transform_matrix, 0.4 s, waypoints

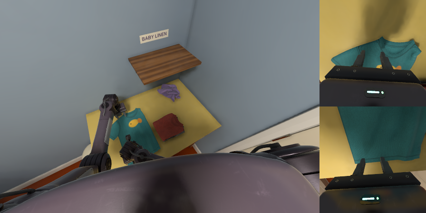R 249 106 46, 0 0 -100, 29 -96 0, 45. L 559 205 45, 0 0 -100, 29 -96 0, 45. Base. Camera 124 -12 766, 54 -10 -83, -18 -98 0
right matrix: 0.957 0.290 0.001 0.249 0.290 -0.957 0.000 0.106 0.001 0.000 -1.000 0.046; gripper: 0.045
left matrix: 0.958 0.288 -0.001 0.559 0.288 -0.958 -0.004 0.205 -0.003 0.003 -1.000 0.045; gripper: 0.045
base: 0.000 0.000 0.000

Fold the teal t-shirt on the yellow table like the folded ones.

right matrix: 0.957 0.291 -0.003 0.246 0.291 -0.957 0.001 0.107 -0.003 -0.002 -1.000 0.016
left matrix: 0.958 0.288 0.000 0.560 0.288 -0.958 -0.004 0.209 -0.001 0.004 -1.000 0.014
